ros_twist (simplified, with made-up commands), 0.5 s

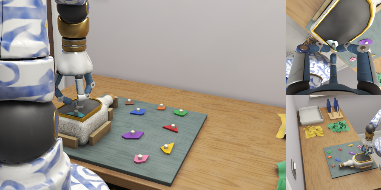R 311 239 121, -1 0 -100, 65 -76 -1, 18, tips 0 -17 133, 15 8 133, -15 9 133. Base. Camera -115 -420 456, 67 65 -36, 71 -70 5

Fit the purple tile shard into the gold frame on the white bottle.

twist: {linear: {x: 0.030, y: -0.020, z: 0.028}, angular: {x: 0.00, y: 0.00, z: 0.22}}
gripper: {position: 0.018}
thumb: {thumb_x: 0.000, thumb_y: 0.000, thumb_z: 0.000}
index: {index_x: 0.000, index_y: 0.000, index_z: 0.000}
middle: {middle_x: 0.000, middle_y: 0.000, middle_z: 0.000}
cmd_vel: {linear: {x: 0.000, y: 0.000}, angular: {z: 0.000}}
